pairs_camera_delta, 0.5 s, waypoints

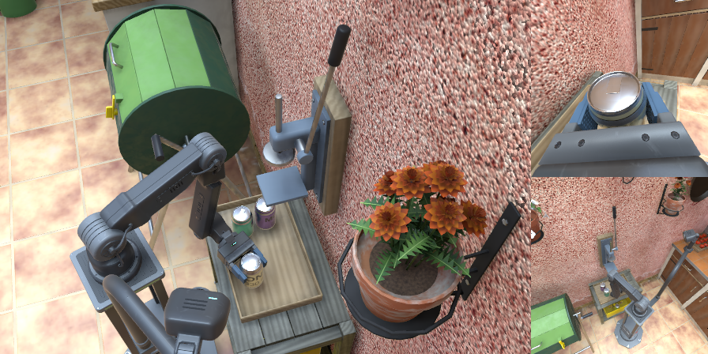R -35 264 1605, 65 69 -30, -75 55 -37, 65. Camera 1593, -2 -58 -81

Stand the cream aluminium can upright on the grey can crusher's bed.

position x=-26 y=-145 z=-141 rotation rx=-0.2 ry=+1.1 rz=+0.9 grip=-1
